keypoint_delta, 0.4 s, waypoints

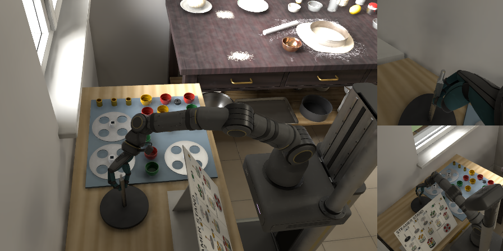R -145 964 634, 19 85 -49, -93 0 -37, 6, tips 10 31 104, 17 49 105, 3 50 104. Base. Camera 1095, 5 72 69, 100 -8 0

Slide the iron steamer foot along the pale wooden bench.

R496483510505501502494501499t499497500i500503500m500504500 B500500500
